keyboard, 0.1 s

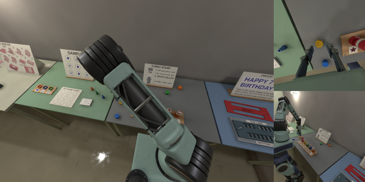R -138 704 416, 1 100 0, 98 -1 -19, 52. Base. Camera 772, 0 81 58, 100 0 0

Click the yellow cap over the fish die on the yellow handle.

> f2
